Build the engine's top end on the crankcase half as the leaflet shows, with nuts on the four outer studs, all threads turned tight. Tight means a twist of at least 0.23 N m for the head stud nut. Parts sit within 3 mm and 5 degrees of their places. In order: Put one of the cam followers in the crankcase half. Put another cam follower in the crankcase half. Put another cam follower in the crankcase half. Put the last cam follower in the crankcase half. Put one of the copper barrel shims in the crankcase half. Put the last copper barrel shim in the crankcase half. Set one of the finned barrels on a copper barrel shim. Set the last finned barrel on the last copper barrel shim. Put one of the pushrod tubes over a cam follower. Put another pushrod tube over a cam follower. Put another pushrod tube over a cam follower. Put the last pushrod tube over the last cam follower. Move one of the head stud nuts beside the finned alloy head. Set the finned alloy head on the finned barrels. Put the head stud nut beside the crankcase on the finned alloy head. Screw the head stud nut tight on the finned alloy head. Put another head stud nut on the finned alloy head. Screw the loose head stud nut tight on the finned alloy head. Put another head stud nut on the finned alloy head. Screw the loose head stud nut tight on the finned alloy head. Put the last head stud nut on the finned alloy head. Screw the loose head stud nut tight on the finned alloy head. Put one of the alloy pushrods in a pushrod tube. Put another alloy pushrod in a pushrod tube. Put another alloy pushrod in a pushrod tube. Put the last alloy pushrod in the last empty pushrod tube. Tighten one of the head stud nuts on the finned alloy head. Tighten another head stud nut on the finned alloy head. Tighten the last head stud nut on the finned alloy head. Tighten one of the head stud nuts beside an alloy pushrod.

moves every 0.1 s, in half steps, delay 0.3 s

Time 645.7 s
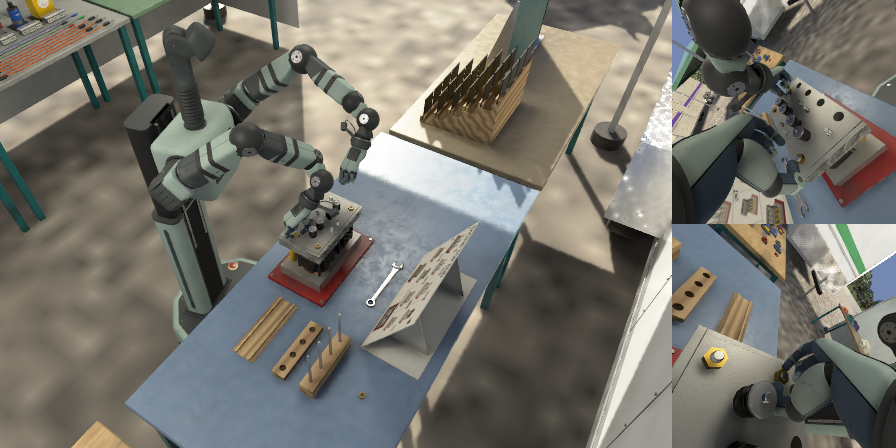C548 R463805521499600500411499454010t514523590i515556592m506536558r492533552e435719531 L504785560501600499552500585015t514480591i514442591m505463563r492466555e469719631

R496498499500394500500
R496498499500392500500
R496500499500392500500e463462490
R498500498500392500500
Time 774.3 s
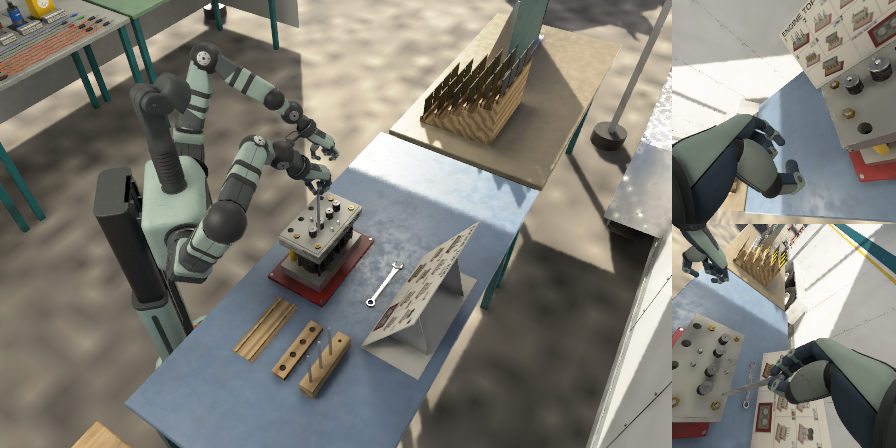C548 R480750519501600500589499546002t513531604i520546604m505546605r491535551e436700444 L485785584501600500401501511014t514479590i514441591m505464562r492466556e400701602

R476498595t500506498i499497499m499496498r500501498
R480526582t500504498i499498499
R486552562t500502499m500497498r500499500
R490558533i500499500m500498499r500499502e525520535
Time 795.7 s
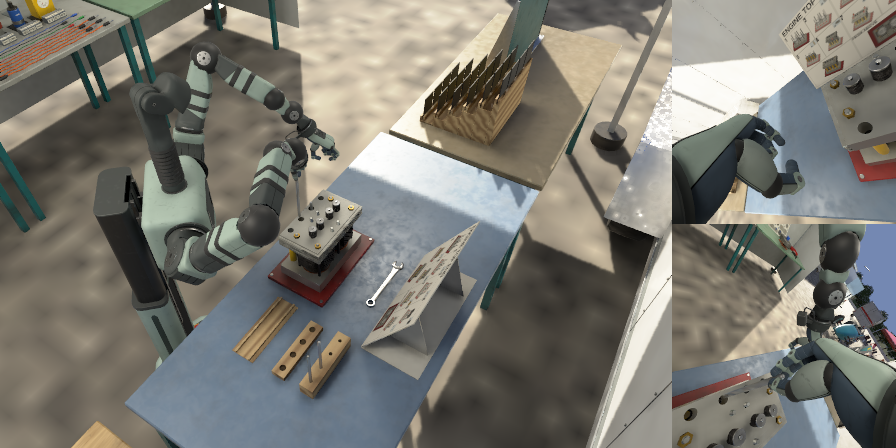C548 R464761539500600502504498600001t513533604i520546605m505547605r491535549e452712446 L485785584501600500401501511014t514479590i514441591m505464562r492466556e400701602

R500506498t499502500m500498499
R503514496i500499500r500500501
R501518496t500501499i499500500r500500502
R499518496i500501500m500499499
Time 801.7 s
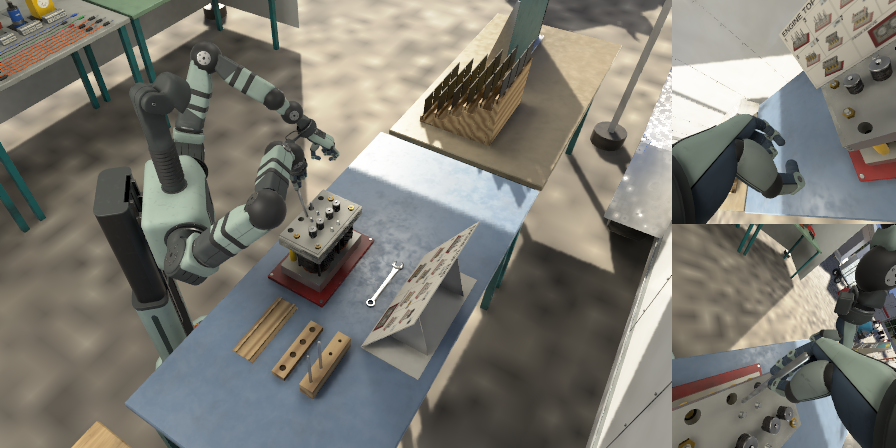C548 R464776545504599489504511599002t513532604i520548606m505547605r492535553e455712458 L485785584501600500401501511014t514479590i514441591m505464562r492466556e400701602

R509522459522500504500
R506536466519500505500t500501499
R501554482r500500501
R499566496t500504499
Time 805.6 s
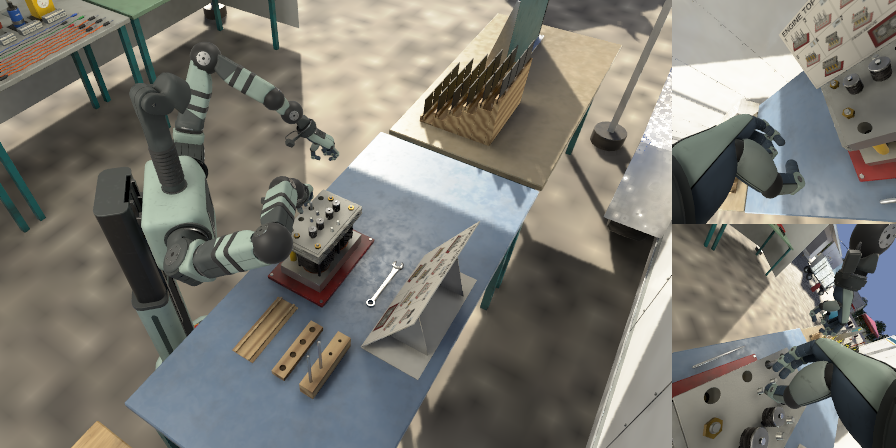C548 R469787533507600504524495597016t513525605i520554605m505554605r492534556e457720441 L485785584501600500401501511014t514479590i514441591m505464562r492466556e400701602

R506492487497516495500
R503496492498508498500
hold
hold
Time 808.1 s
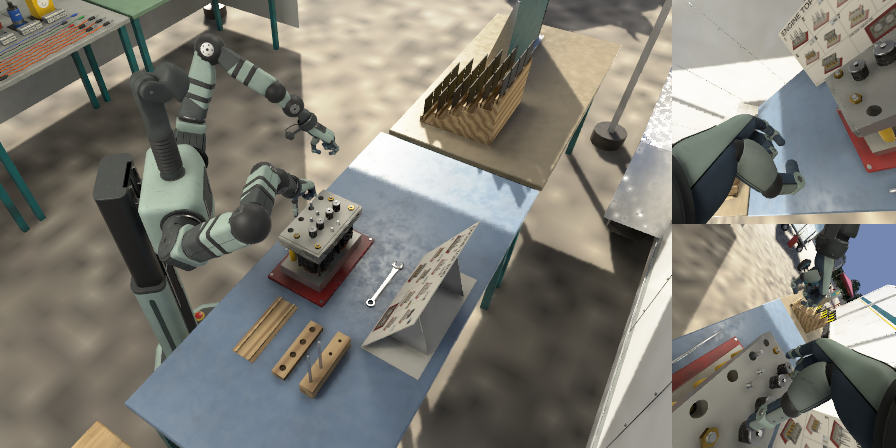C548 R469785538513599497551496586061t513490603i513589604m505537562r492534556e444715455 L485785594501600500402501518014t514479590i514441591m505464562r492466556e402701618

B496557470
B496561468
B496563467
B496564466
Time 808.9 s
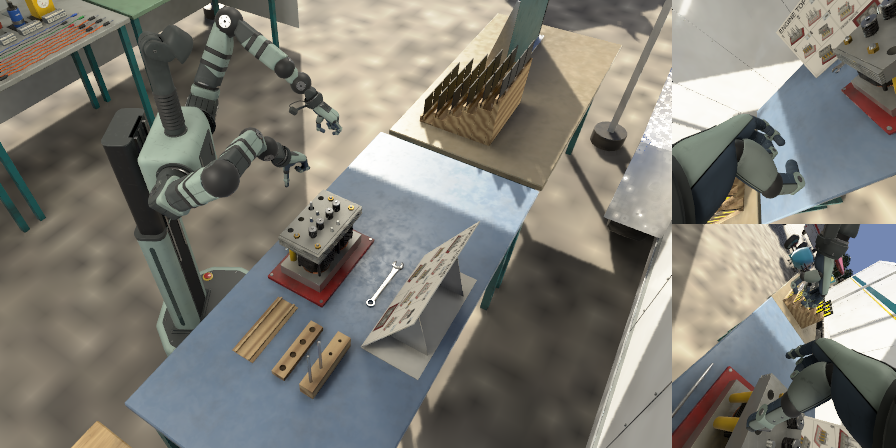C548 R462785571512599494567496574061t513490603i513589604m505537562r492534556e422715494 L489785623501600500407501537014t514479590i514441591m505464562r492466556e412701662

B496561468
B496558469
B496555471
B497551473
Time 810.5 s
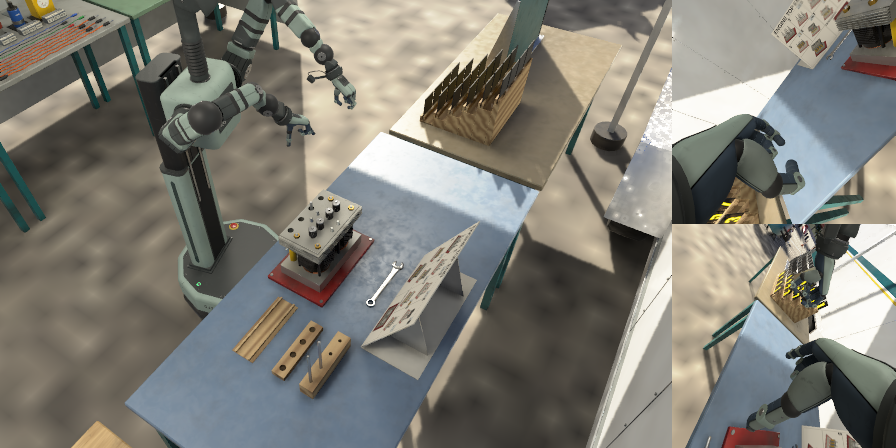C548 R464785614511599491583496556061t513490603i513589604m505537562r492534556e405715548 L502785658501600499419501558014t514479590i514441591m505464562r492466556e437700714

R501528472494518499500t500514492i500491499
R502532464494522497500t500512488i500490493
R501536460494522497500t500511489i500490489
R501540456492524499500t500510493i500490488
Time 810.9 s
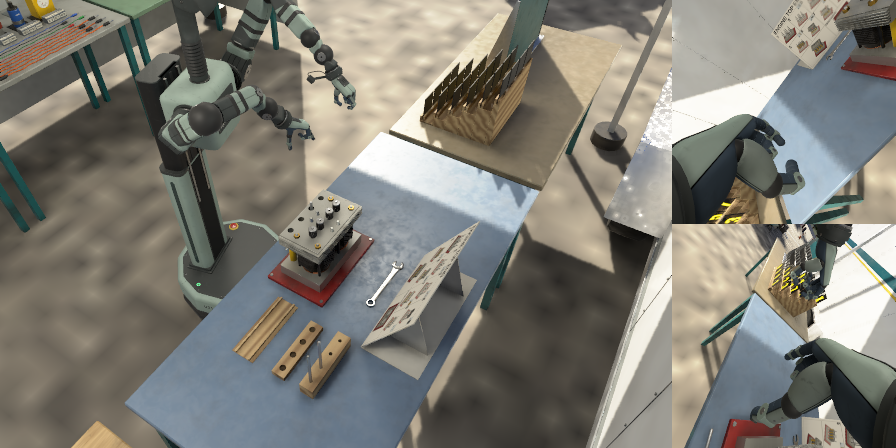C548 R464789609510599488588497548046t513501601i513582605m505537562r492534556e406715549 L502785657501600499419501558014t514479590i514441591m505464562r492466556e437701714

R501540456492524499500t500511497i500491493
R501538456492524499500t501510499i501491497
R503540456492526499500t500503500i501490499
R503540458494526499500i501495500
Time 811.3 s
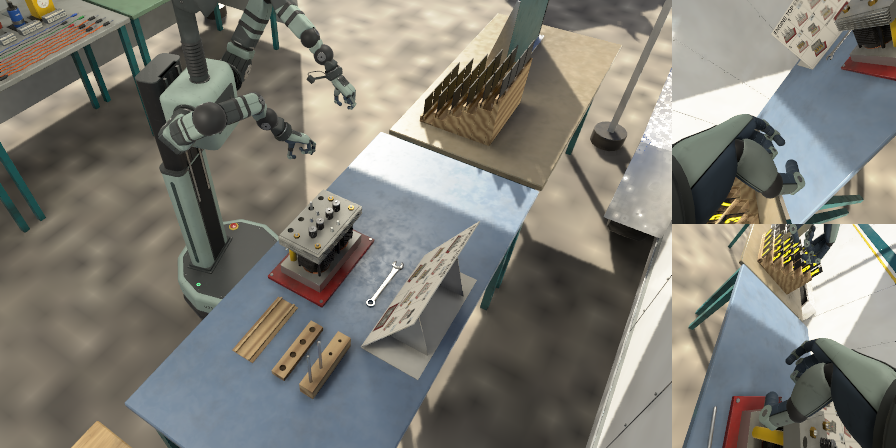C548 R465798600509598481595498532025t513514591i513568592m505537562r492534556e409717550 L502785657501600500419501558014t514479590i514441591m505464562r492466556e437701714

R503542460494526501500i501495500
R502544462492526501500t500499500i500496500e536522518
R501546468492524501500t500502500i500496500
R500548474492524501500t501504500i500498500
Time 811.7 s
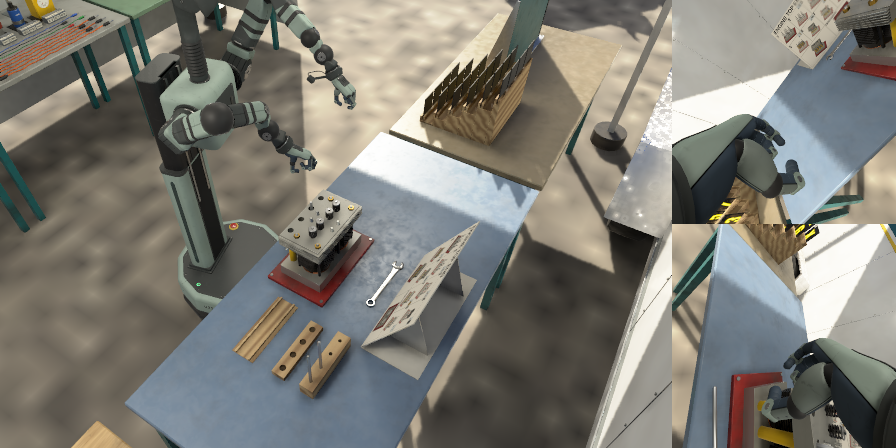C548 R466807590504597475599499513018t513518591i514560592m505537562r492534556e414719553 L502785657501600500419501558014t514479590i514441591m505464562r492466556e437701714

R499550480492524501500
R500554488494526501500t501502499i501497499r500500499
R499558496493526503500t500499500i500499500r500499500
R498558500493524503500t500499500e547532569
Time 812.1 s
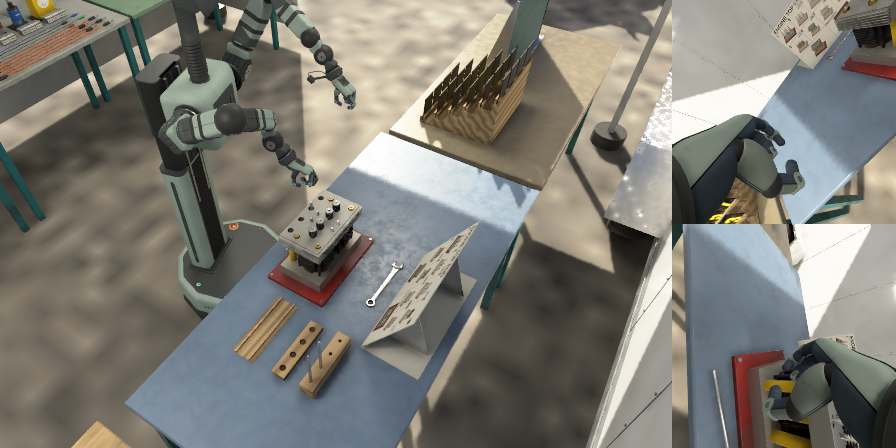C548 R467818583498595469600500494013t514521591i514557592m505537562r492534556e423724560 L502785657501600500419501558014t514479590i514441591m505464562r492466556e437701714

R498558500493524503500t500501500i499501500e541536568
R498556502493524503500t500502500i500501500e536540565
R498552502494522501500e529536560
R498544500494518501500e522538548
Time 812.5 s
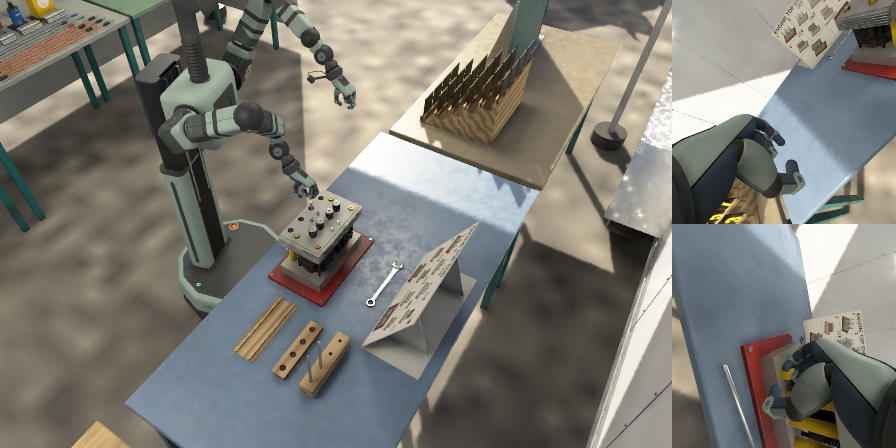C548 R467831583489593466597502474013t514521590i514556592m505537562r492533556e433732574 L502785657501600499419501558014t514479590i514441591m505464562r492466556e437700714

R498536500496514501500
R498528500498512502500
R498514500
hold
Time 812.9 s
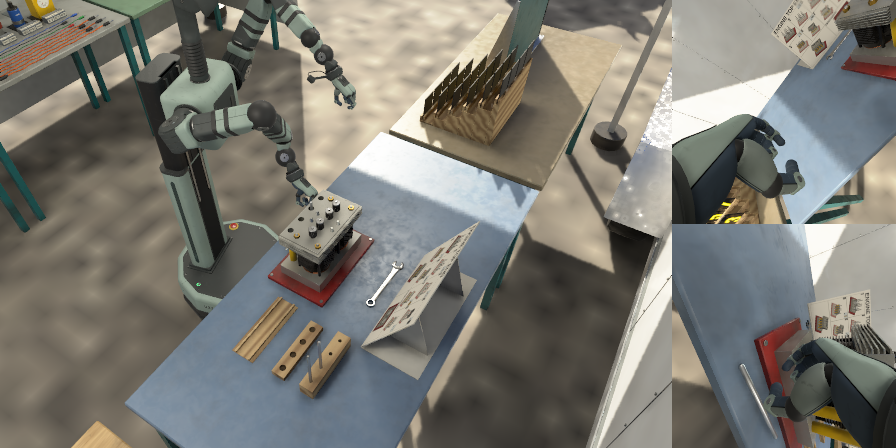C548 R467841583483592464592502460011t514522590i515556592m505537562r492533556e438740584 L502785658501600499419501558014t514479590i514441591m505464562r492466556e437701714

hold
R498514498
R498530498500502500500
R498534498
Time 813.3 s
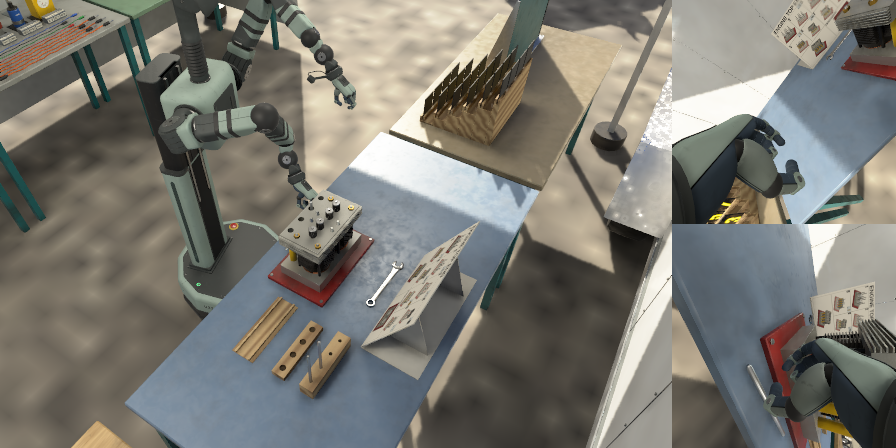C548 R467843583481591464590502457011t514522590i515556592m505537562r492533556e439742586 L502785657501600499419501558014t514479590i514441591m505464562r492466556e437701714

R498532498500502498500
R498528498500502498500
R498522500
R498520500
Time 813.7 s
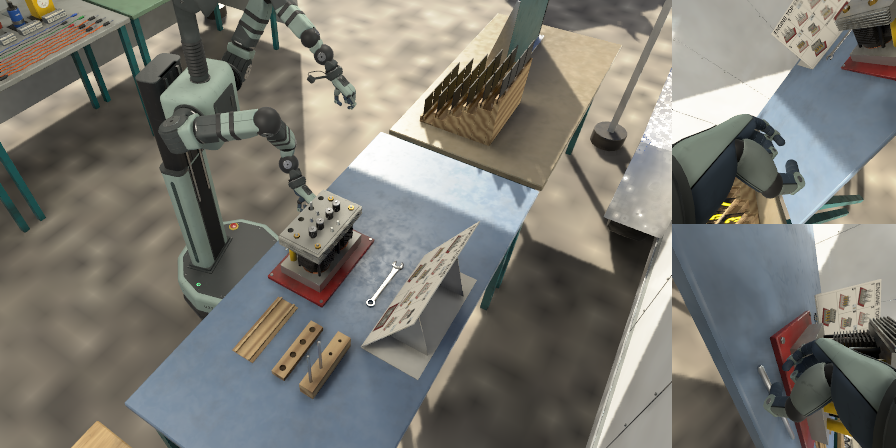C548 R467850582481591464590502456011t514522590i515556592m505537562r492533556e441748587 L502785658500600499419501558014t514479590i514441591m505464562r492466556e437701714

R498518500
R498510500
R498504498
hold
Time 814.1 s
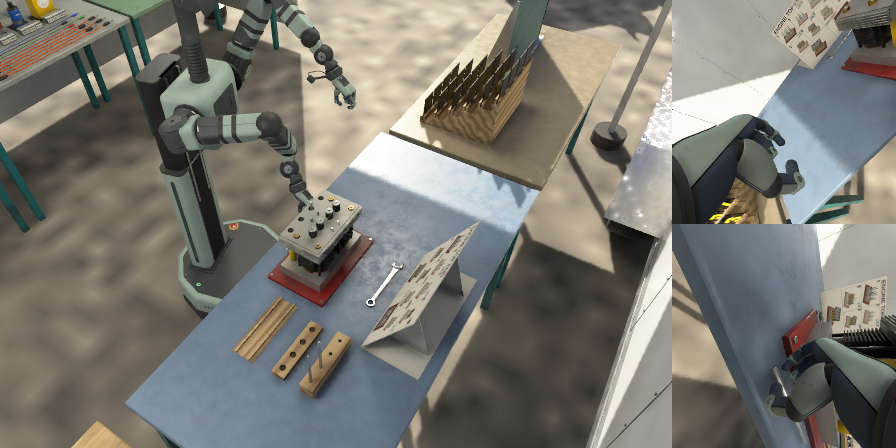C548 R467855583481591464590501456011t514522590i515556591m505537562r492533556e441753588 L502785658501600499419501558014t514479590i514441591m505464562r492466556e437701714

Rt500501500i500499501
Rt500505500i500496501
hold
Ri500496500
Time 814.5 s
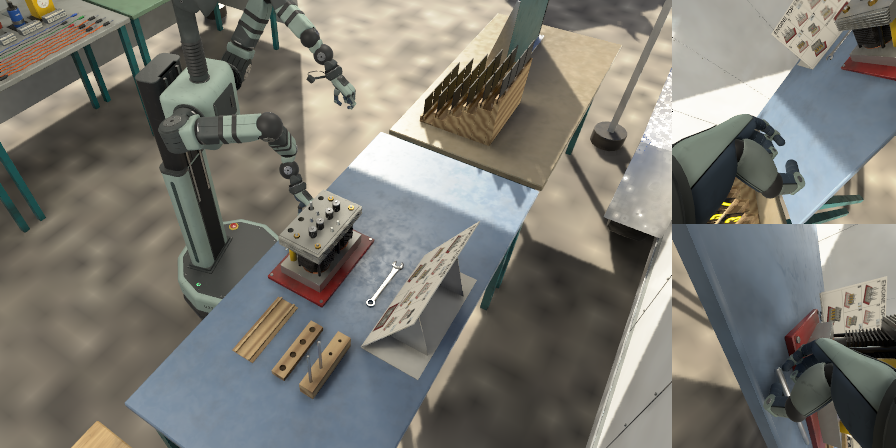C548 R467855583481591464590501456011t514523590i515555591m505537562r492533556e442753588 L502785658501600499419501558014t514479590i514441591m505464562r492466556e437701714

Ri500495500
Rt500502500
Ri500496501
Rt500502500i500496501
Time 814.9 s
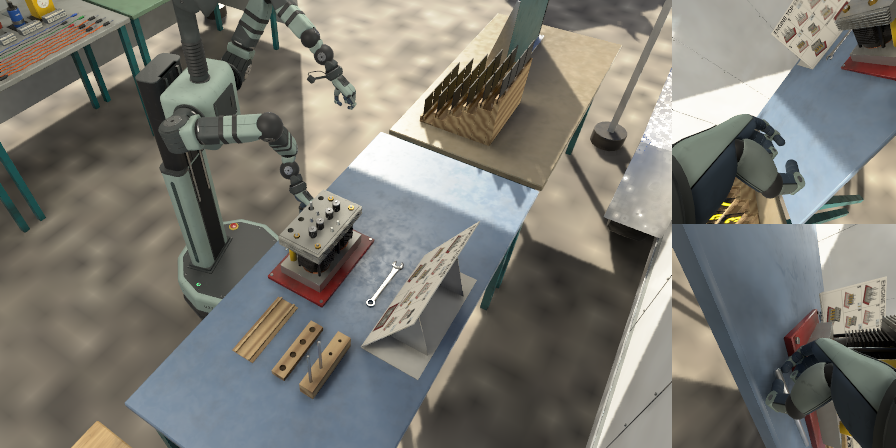C548 R467855582481591464590501456004t514527590i515552591m505537562r492533556e442753588 L502785657501600499419501558014t514479590i514441591m505464562r492466556e437701714

Rt500503500i500496501
Rt500503500i500496501
Rt501500500i500499500
Rt501503498i501498498m500500499r500501499
Rt501505497i501495497m500500497r500500497
hold
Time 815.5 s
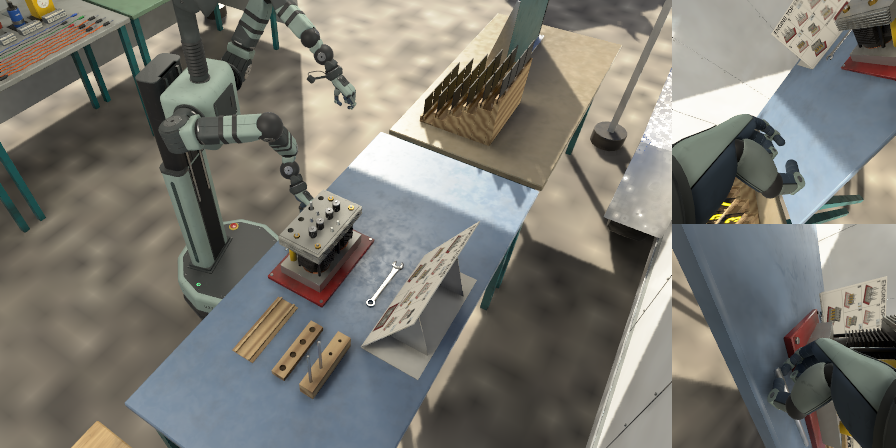C548 R467855582481591464590501456000t514529591i515547592m505537562r492533556e442753588 L502785658501600499419501558014t514479590i514441591m505464562r492466556e437701714

Rt501505498m500500497r500500498
Rm500500497r500500498
Rr500500498
Rm500500497r500500498
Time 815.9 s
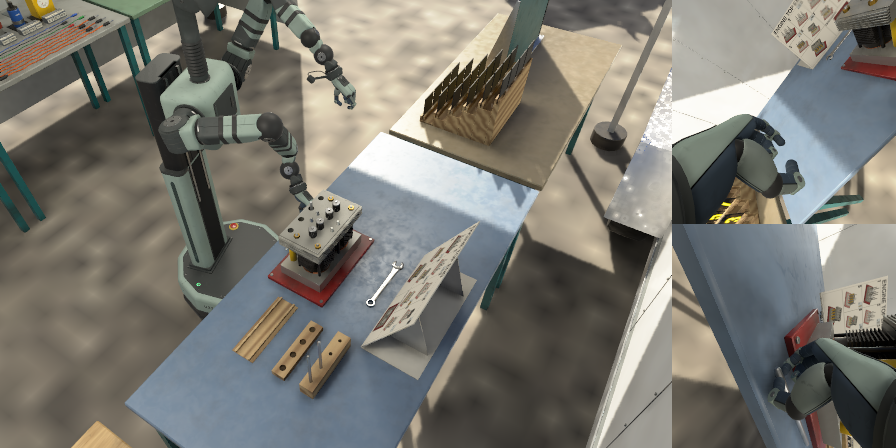C548 R467855582481591464590501456000t514530590i516547591m505537559r492534553e442753588 L502785658501600499419501558014t514479590i514441591m505464562r492466556e437701714

hold
Rm500500498r500500498
Rm500500498
R494500499502500500500
R494492499507500497500m500501498r500501498
R496484497511500494500
R496478497513500494500t501504498i501496499
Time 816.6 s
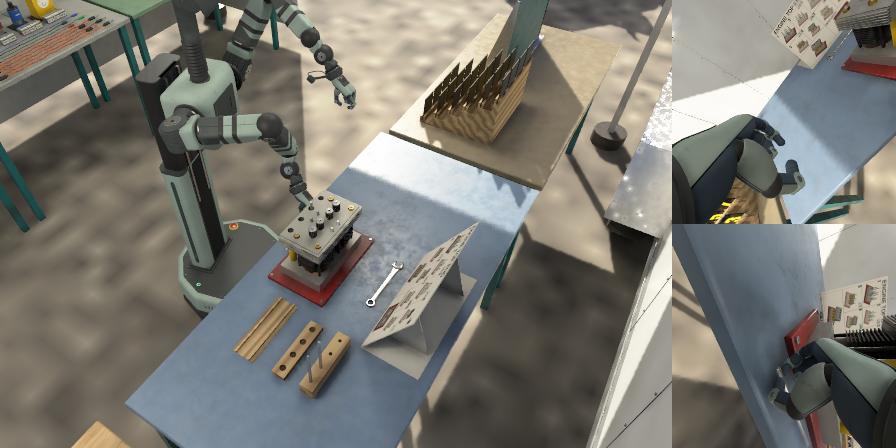C548 R467855582481592464590501456000t514529590i516547591m505537554r492534549e441753587 L502785658501600499419501558014t514479590i514441591m505464562r492466556e437701714

R496476497513500494500t500502499i500498500m500500501r500501500
R496476497513500492500i500498499r500501501
R496476497513500492500m500499502
R495472495518500491500t501503499i501497499r500500502
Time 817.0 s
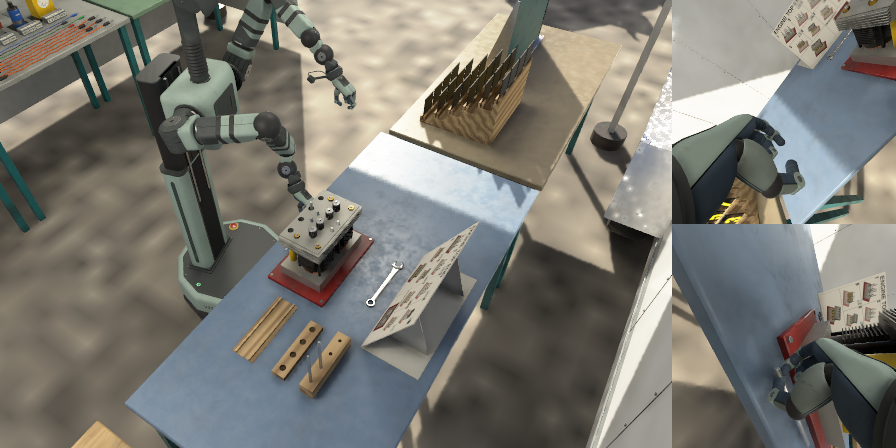C548 R467851582485595473590502456000t514529590i516547592m505538553r492535548e440747582 L502785657501600499419501558014t514479590i514441591m505464562r492466556e437701714

R493466493522500489500
R491462490524500488500
R491462490524500488500e460472422
R492462488526500488500
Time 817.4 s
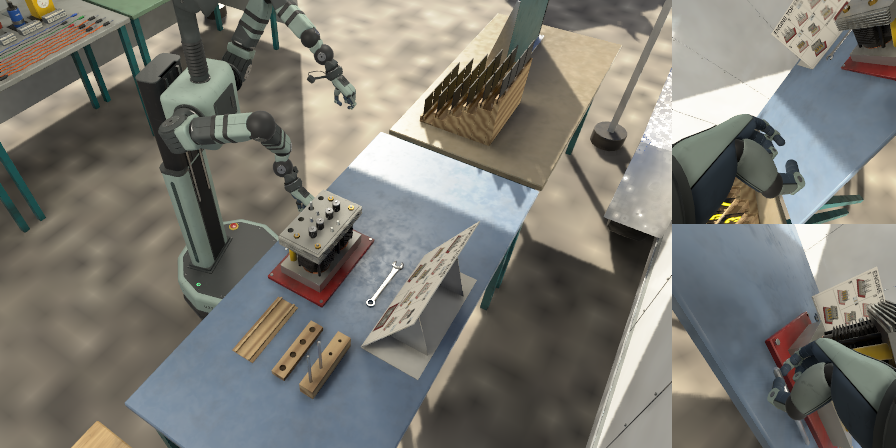C548 R466845582492599486590501456000t515529590i516547592m505537555r492535549e436740572 L502785658500600499419501558014t514479590i514441591m505464562r492466556e437701714

R492462487527500486500
R488464484527500486500
R488466484527500486500
R488466484527500486500
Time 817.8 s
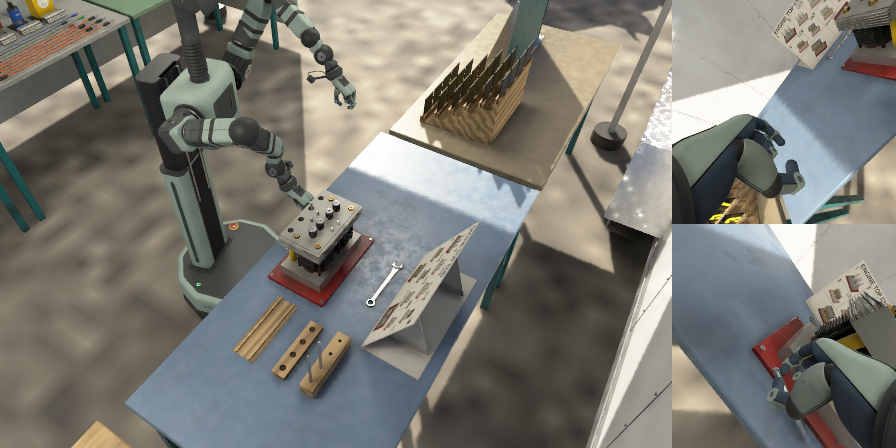C548 R465837581502600506590501456000t515529590i516546592m505537555r492535550e425734554 L502785657501600499419501558014t514479590i514441591m505464562r492466556e437700714

R488466484526500488500
R490474486522500489500
R493480491515500492500
R494490497
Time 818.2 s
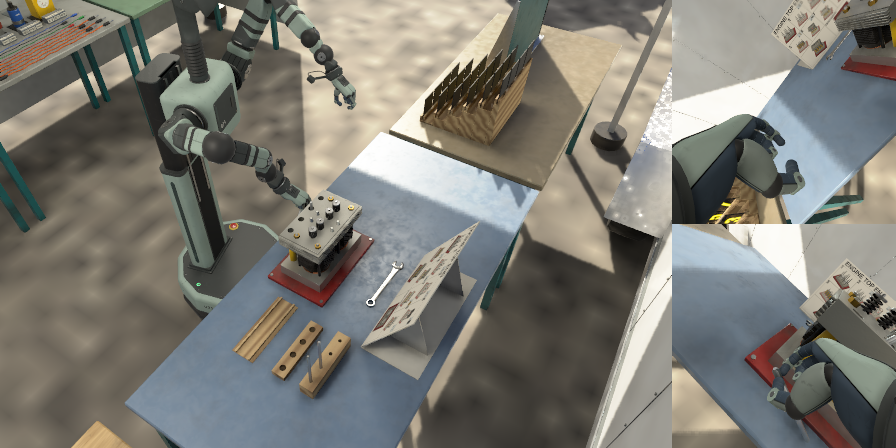C548 R463830578512596526590501457000t515529590i516546592m505537555r492535550e408734536 L502785657501600499419501558014t514479590i514441591m505464562r492466556e437700714

R498496502502500498500
hold
hold
hold
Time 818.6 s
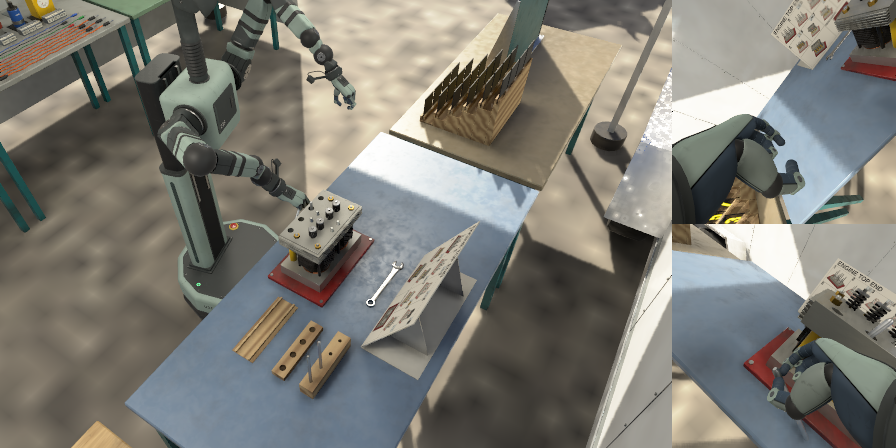C548 R463827577515593533590500457000t515529590i516546592m505537555r492535550e401736531 L502785657501600500419501558014t514479590i514441591m505464562r492466556e437700714

hold
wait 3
R495492495507500495500
R492486488515500492500
R487480480522500489500
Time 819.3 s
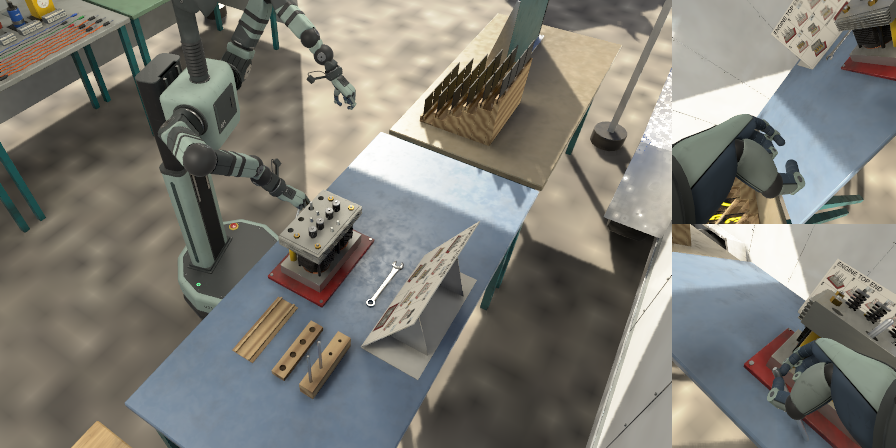C548 R463827577515593533590500457000t515529590i516546592m505537555r492535550e400736531 L502785657501600500419501558014t514479590i514441591m505464562r492466556e437700714

R484476475527500486500
R482474475529500485500
R484474475531500485500
R484478473531500485500
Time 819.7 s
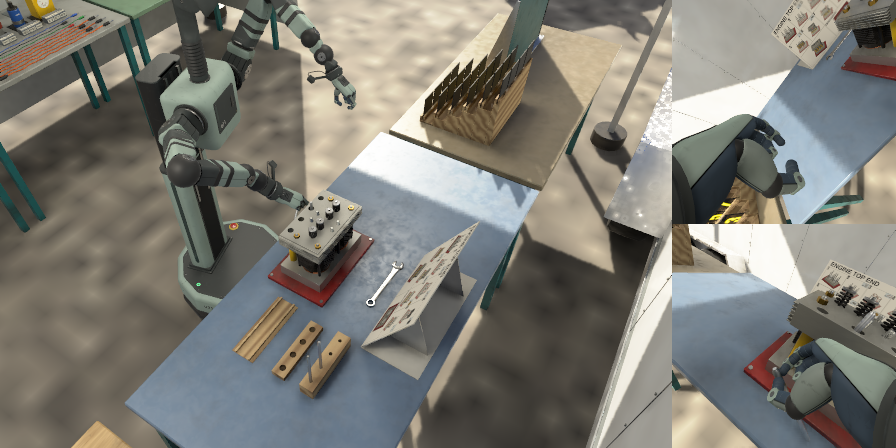C548 R461823574523585547590500457000t515529590i516546592m505537555r492535550e384743522 L502785657501600500419501558014t514479590i514441591m505464562r492466556e437700714

R484482473531500485500
R484486475529500485500
R484488475525500486500t500503499i500497498m500500501
R484492475518500491500
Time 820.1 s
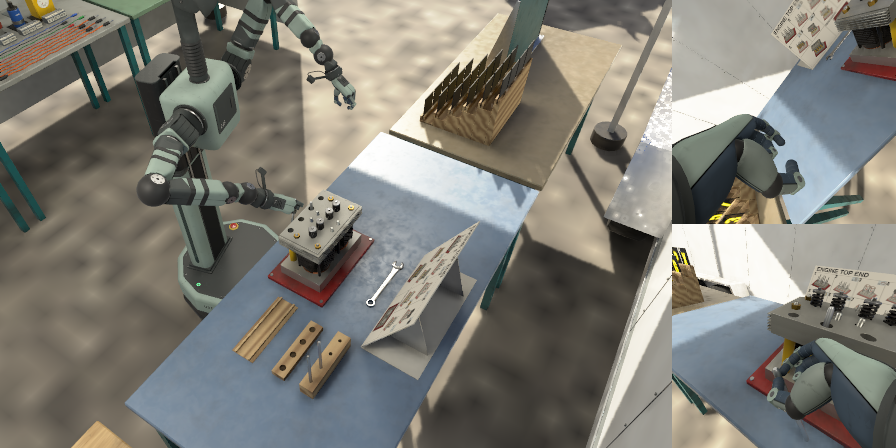C548 R458817569532568566590500457000t515529590i516546592m505537555r492535550e363756519 L502785657501600500419501558014t514479590i514441591m505464562r492466556e437700714

R484490475511500494500
R487486480
R490480484
R493476491
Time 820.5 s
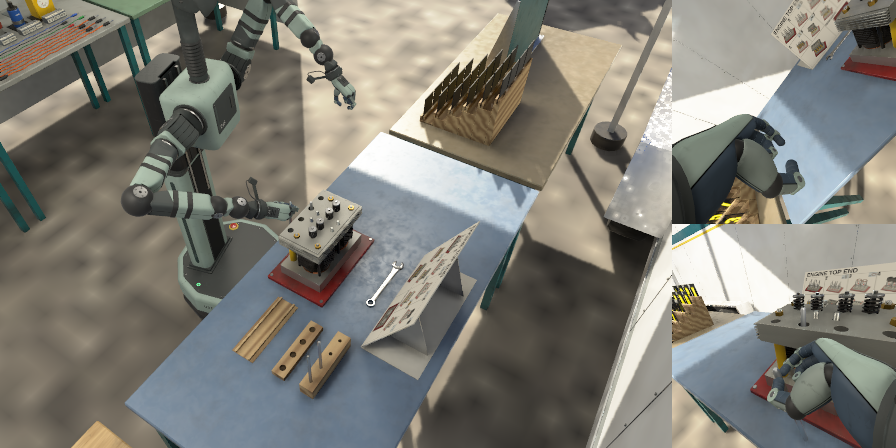C548 R455815563537555575590499457000t514529591i516546592m505537556r492535550e351765520 L502785657501600500419501558014t514479590i514441591m505464562r492466556e437700714

R496474499
R498472502
R498474502
hold
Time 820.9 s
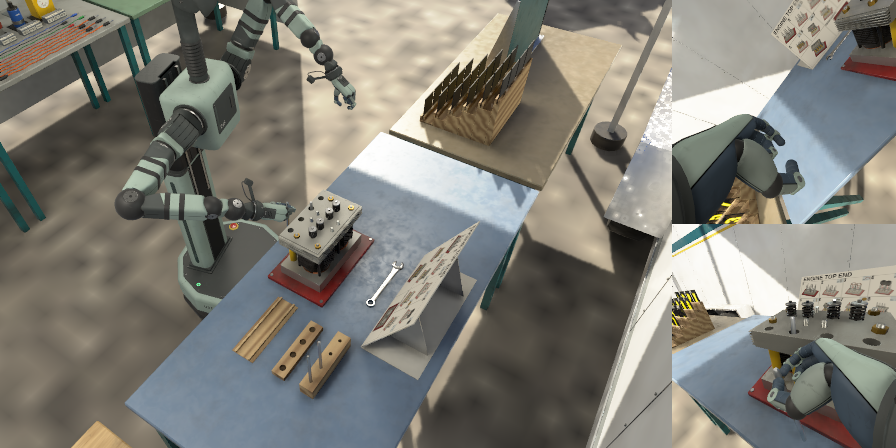C548 R454810560537555575590498457000t514529591i516546592m505537556r492535550e346770522 L502785657501600500419501558014t514479590i514441591m505464562r492466556e438700714

hold
R500496502
hold
R498494502
